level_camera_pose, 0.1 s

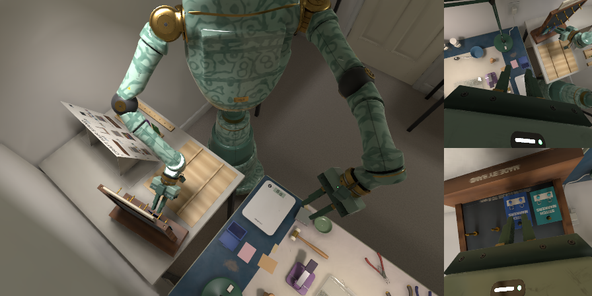R -268 1034 315, -40 59 -70, 87 0 -50, 16. L 232 673 204, -55 81 -20, -35 0 94, 30. Base. Camera 1156, 0 87 50, 100 0 0
R433759329460559430587500450016 L558668301445581480465500594030 B500500500

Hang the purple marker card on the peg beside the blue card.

R432759327460559430587500450016
